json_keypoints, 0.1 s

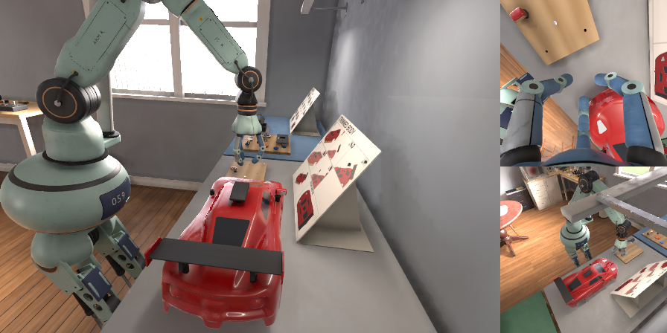R 458 123 129, 1 -1 -100, 57 -82 2, 39, tips 0 -27 147, 24 14 147, -24 14 146. Base. Camera 559 -661 432, -10 92 -38, 99 13 4
{"arm": {"points": [456.8, 124.3, 249.0, 441.3, 146.9, 128.5, 474.9, 98.2, 129.6], "thumb": [0.0, -27.5, 146.7], "index": [24.1, 13.7, 146.7], "middle": [-23.8, 14.1, 146.1]}, "base": [0.0, 0.0, 0.000]}

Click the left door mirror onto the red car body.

{"arm": {"points": [431.9, 174.6, 232.4, 426.7, 203.1, 112.2, 438.0, 145.1, 112.5], "thumb": [0.0, -27.9, 146.7], "index": [24.7, 14.1, 146.3], "middle": [-23.9, 14.3, 146.1]}, "base": [0.0, 0.1, 0.000]}
